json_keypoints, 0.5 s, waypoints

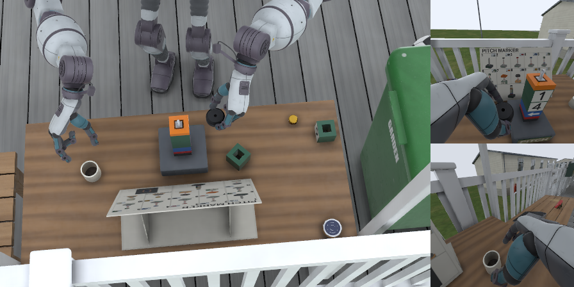R 721 -159 107, 43 41 -81, 68 -73 0, 48, tips 22 11 154, 21 105 154, 9 54 93. L 582 248 178, 20 -48 -85, -92 -39 1, 30, tips 21 -23 153, 22 -91 154, 9 -55 78. Camera 1290 356 1804, -35 -6 -93, -14 99 -1
{"right": {"points": [669.7, -208.4, 204.0, 698.0, -134.5, 107.5, 744.7, -184.3, 107.3], "thumb": [21.8, 11.0, 153.5], "index": [21.4, 104.9, 154.4], "middle": [8.8, 54.4, 92.8]}, "left": {"points": [557.9, 305.7, 279.9, 559.0, 238.1, 177.7, 604.9, 257.7, 177.4], "thumb": [21.4, -22.9, 153.1], "index": [21.8, -91.0, 154.5], "middle": [8.9, -55.4, 78.5]}}

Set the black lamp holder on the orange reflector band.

{"right": {"points": [669.7, -208.6, 204.0, 697.9, -134.7, 107.5, 744.7, -184.5, 107.2], "thumb": [21.8, 10.8, 153.0], "index": [21.3, 104.5, 154.4], "middle": [8.8, 54.5, 93.2]}, "left": {"points": [591.9, 285.6, 387.5, 599.6, 221.0, 285.2, 631.3, 234.4, 284.9], "thumb": [23.4, -46.9, 148.1], "index": [25.0, -68.1, 149.5], "middle": [9.0, -54.9, 78.7]}}
